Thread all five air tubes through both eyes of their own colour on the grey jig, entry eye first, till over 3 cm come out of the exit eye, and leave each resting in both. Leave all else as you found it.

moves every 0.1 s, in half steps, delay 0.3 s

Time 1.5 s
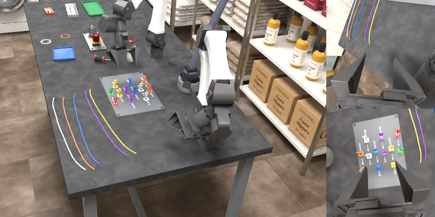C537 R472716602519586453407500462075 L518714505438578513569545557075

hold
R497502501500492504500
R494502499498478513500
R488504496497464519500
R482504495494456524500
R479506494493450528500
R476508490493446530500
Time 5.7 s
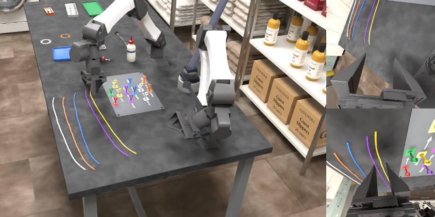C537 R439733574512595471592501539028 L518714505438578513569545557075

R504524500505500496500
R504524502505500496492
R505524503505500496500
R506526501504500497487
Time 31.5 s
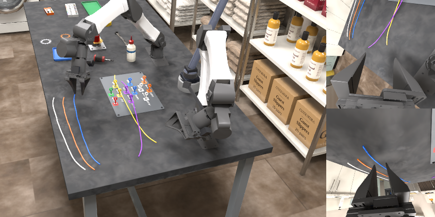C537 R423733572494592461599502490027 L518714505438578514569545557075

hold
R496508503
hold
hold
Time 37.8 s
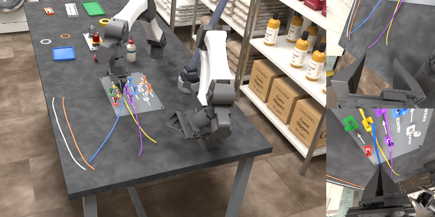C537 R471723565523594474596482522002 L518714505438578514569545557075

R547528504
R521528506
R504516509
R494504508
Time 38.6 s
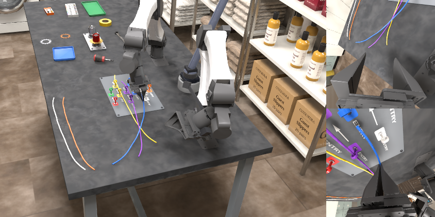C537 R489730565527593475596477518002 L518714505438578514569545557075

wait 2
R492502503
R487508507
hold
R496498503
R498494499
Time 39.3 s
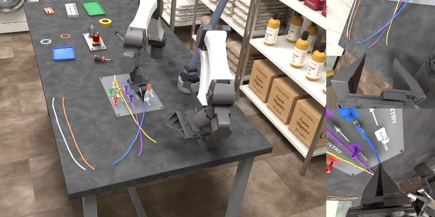C537 R488731565527593475596477518002 L518714505438578514569545557075

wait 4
R497494501
R495494504
R495494506498500499500
R495494504
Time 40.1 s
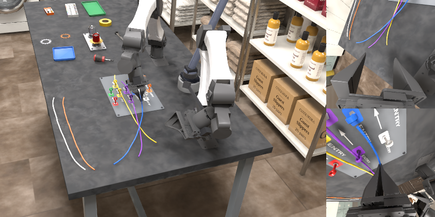C537 R487731566527593475596477518002 L518714505438578514569545557075

R495494504
R496496507
R495496511
R493496514
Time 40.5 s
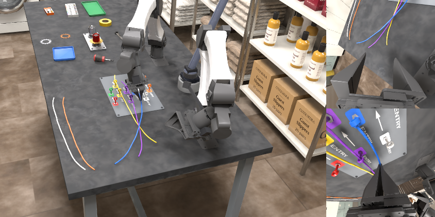C537 R486731567527593475596477517002 L518714505438578514569545557075

R486494522
R484494532
R480496539500502500500
R481498542
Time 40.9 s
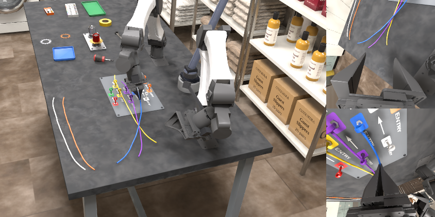C537 R485731570527593475596477517002 L518714505438578514569545557075

R486498536
R489496530
R494496521497500501500
R494496515
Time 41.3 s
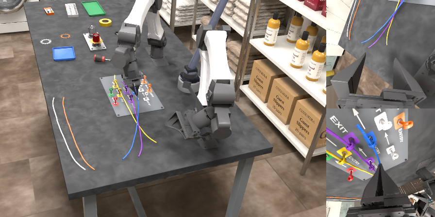C537 R482731577527593476596476516002 L518714505438578514569545557075

R498496508
hold
hold
hold
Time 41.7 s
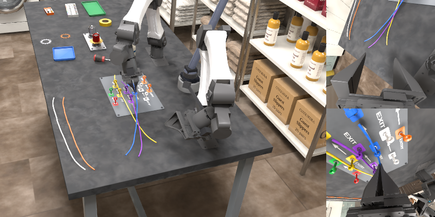C537 R481731582527593475596477516002 L518714505438578514569545557075

hold
R499498502498500499500
R501500503497502496500
hold
R497496501498500499500
hold
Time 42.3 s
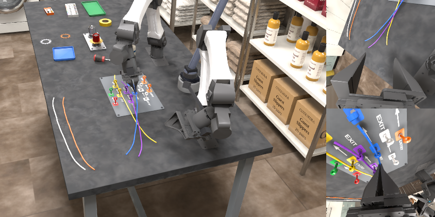C537 R481731582527593476596476516002 L518714505438578514569545557075

hold
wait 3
R499494502496500498500
R500494504
R499496506
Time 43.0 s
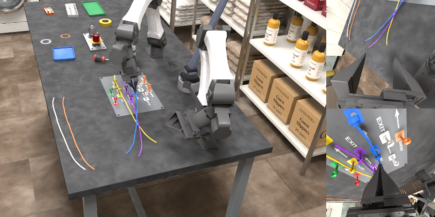C537 R481732583528593476596475516002 L518714505438578514569545557075

R500496509497498501500
R497498514497496501500
R497496519
R497496514498498499500
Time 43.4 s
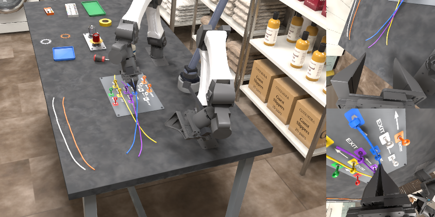C537 R481731584529592475595475516002 L518714505438578514569545557075

R498496508498498499500
hold
hold
R499496502
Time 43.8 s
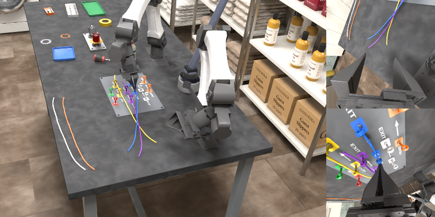C537 R480731587529592475595475518002 L518714505438578514569545557075

hold
hold
hold
R499496502498500499518
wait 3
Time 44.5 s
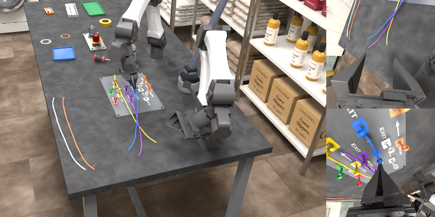C537 R480731587529592475595475518003 L518714505438578514569545557075

R505502496499498502500
R508510484499496502500
R512516472502494501500
R516520461504492502500
R516520461504492502500
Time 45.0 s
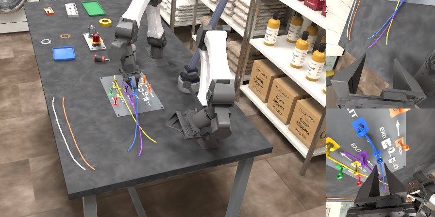C537 R481732586529592475595475519020 L518714505438578514569545557075

R513516466504494502500
R509512478504496502500
hold
R502502496
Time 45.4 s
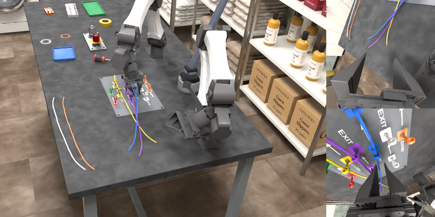C537 R483735579529593478594476524020 L518714505438578514569545557075

R501502498500500500500
hold
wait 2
R490498497
R483494494500500500480
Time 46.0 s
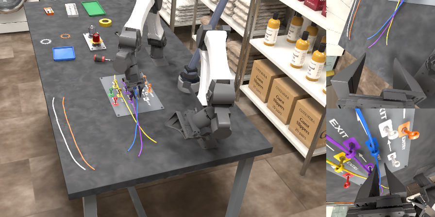C537 R484736577529593478594476525020 L518714505438578514569545557075

R488494494
hold
hold
R496500500
R495496511
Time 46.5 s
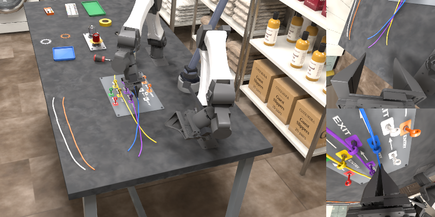C537 R482735576529593478594476525002 L518714505438578514569545557075

R493494523498500499500
R494492533
R495490536497500501500
R496492529
R494494524
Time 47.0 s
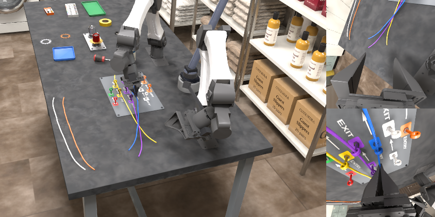C537 R481734578529593478594476525002 L518714505438578514569545557075

R494498515
R495496509500500500518
hold
R497494501497500501500
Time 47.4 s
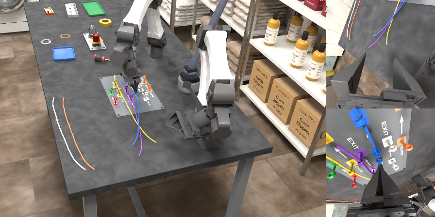C537 R481733584529593478594476525002 L518714505438578514569545557075

hold
R498496499
hold
hold
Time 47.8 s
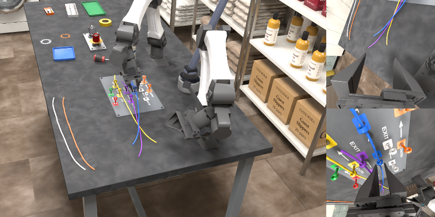C537 R481734586530593478594476524020 L518714505438578514569545557075

R498474499495506504500
R493452496494510508500
R460448491495516511500
R427462480495518511500
R399476473491520513500
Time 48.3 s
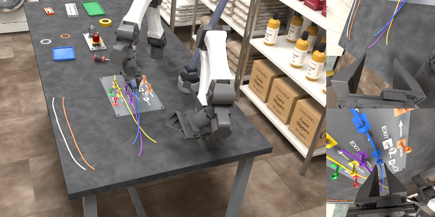C537 R481732585529593477594477524020 L518714505438578514569545557075

R388488469490522515500
R385500470493524514500
R382506471493526514503
R380516472492526516500
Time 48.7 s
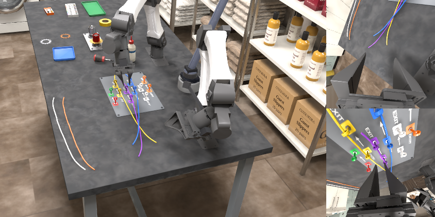C537 R466724581516593468598487512020 L518714505438578514569545557075

R376524470489526517500
R377532468490524515500
R380534470492524516504
R388536474493522514500
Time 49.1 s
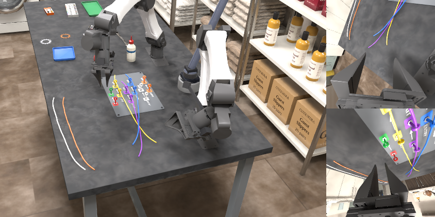C537 R446725576503592462600495497023 L518714505438578514569545557075

R395534477494520512500
R415526481493518510500
R438514486494514508500
R460506491496510507500
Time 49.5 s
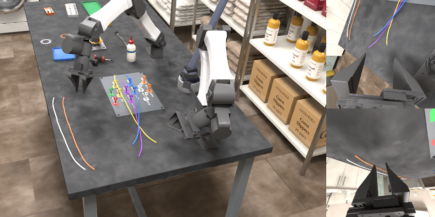C537 R424731570487589457598505482027 L518714505438578514569545557075

R474504493
R487504498
hold
R494502499
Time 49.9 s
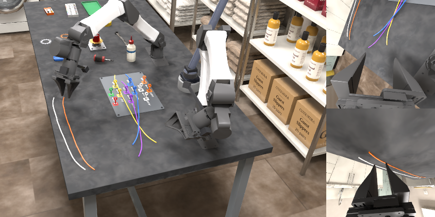C537 R411734567478587456596510472027 L518714505438578514569545557075

hold
hold
hold
R491518500504500497500
R486530497505498494500
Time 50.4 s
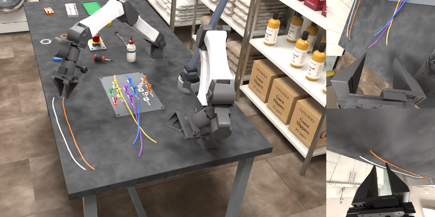C537 R410734567478587455595510472027 L518714505438578514569545557075

R487532498
R493522501
R497518501504498497500
R499524502504498497493
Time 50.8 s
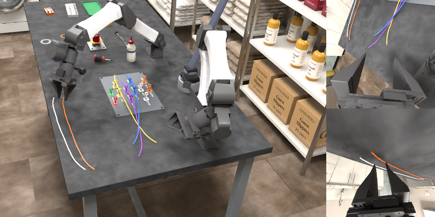C537 R408737566480588457596509473027 L518714505438578514569545557075

R501528503504500497500
R503530504505500496490
R499536506
R502542505505500496496
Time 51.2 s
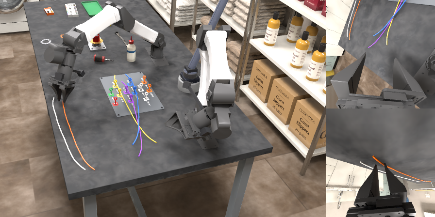C537 R408739566481589458596508473020 L518714505438578514569545557075

R501546507505500494500
R502548510507500495500
hold
hold
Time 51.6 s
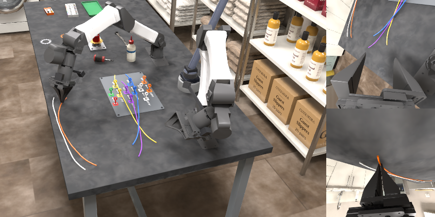C537 R408740566481589458596507473003 L518714505438578514569545557075

R509512518504496497500
R518480527503490499500
R533476549509482496500
R541478559515476492500
R545480566515472492500
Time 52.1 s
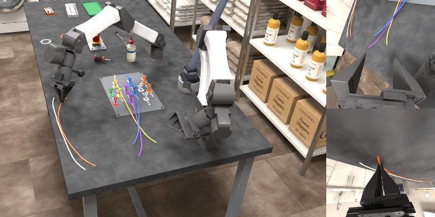C537 R408739566482588457596507474003 L518714505438578514569545557075

R542484567515472492500
R539492565515474492500
R532500555514478491513
R523512539510486494500
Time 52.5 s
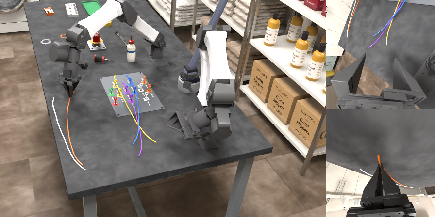C537 R416738577492593464599504490003 L518714505438578514569545557075

R511516517505492496525
R510502498499486497500
R512482486497476496500
R511474488497472496500
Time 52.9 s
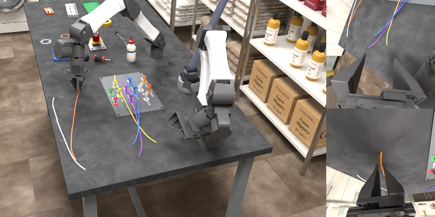C537 R422738587501596471600500504016 L518714505438578514569545557075

R512476486499474497500
R512488490499480497500
R508496493
R506500496
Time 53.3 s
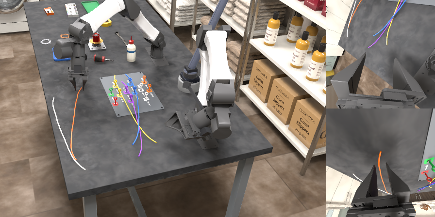C537 R423736586507596471598498517028 L518714505438578514569545557075

hold
R502502496500498500500
R502502496
hold
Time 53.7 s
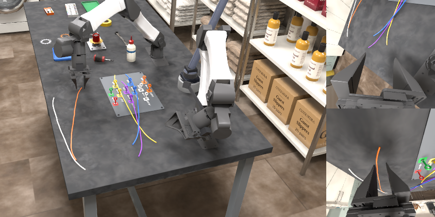C537 R425734585510595472597498525028 L518714505438578514569545557075

hold
R496504478499512502500
R490506459496528503500
R486506448495536504500
R488506449495538504500
R488508449495538504500
